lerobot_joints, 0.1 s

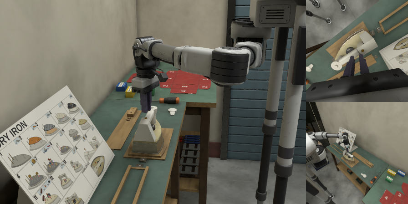R joints -82 95 87 130 85 89 153, 595 107 958, 2 0 -100, 37 93 1, 15. Torso joints 667. Base. Camera 361 1179 1399, 18 -92 -36, -98 -18 -3
{"j1.pos": -82.2, "j2.pos": 95.4, "j3.pos": 86.7, "j4.pos": 130.1, "j5.pos": 84.7, "j6.pos": 88.5, "j7.pos": 153.5, "grip.pos": 13, "t1.pos": 666.9, "forward.pos": 0.0, "left.pos": 0.0, "turn_left.pos": 0.0}

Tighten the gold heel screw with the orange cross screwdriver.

{"j1.pos": -77.8, "j2.pos": 95.6, "j3.pos": 85.8, "j4.pos": 134.9, "j5.pos": 88.7, "j6.pos": 85.6, "j7.pos": 123.4, "grip.pos": 43, "t1.pos": 667.4, "forward.pos": -0.1, "left.pos": 0.0, "turn_left.pos": 0.0}
